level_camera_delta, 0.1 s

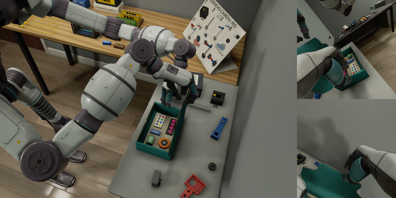R 135 700 580, 25 96 -10, 90 -27 -34, 20, tips 22 38 154, 30 78 154, 6 79 155. L 94 897 722, -6 99 -15, 34 16 93, 30, tips 21 -32 153, 30 -83 154, 6 -83 155. Base. Camera 1008, 0 78 63, 100 0 0

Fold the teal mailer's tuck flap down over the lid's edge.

R500510499500501500501t500500500i500500500m500500500 L499514500500500500499t500500500i500500500m500499500 B500500500
